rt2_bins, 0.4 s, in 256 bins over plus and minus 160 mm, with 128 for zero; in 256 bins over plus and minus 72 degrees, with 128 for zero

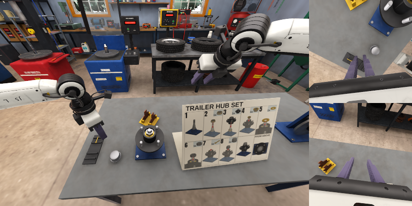R 583 -241 1081, 57 0 -82, 0 -100 0, 50. L 418 224 912, 0 0 -100, -77 -64 1, 20. Base. Camera 153 -3 1337, 74 -3 -67, -5 -100 0

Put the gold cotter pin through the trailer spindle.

0 128 128 128 128 128 128 155 131 163 99 128 128 185 216 128 128 128
